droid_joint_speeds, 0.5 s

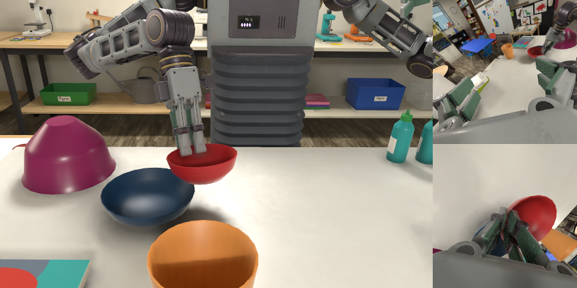R joints 44 48 -42 111 -125 84 -67, 612 -201 96, 40 18 -90, 83 35 44, 7. L joints 11 54 16 130 -92 66 -13, 536 266 353, 67 -65 -36, -71 -70 -5, 112. Torso joints 287. Camera 1226 -167 397, -90 2 -43, 2 100 1

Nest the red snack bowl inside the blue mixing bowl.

[-0.05, 0.20, 0.10, -0.11, 0.07, -0.05, 0.03, 1.00, 0.00, 0.00, 0.00, 0.00, 0.00, 0.00, 0.00, 0.00, 0.000]
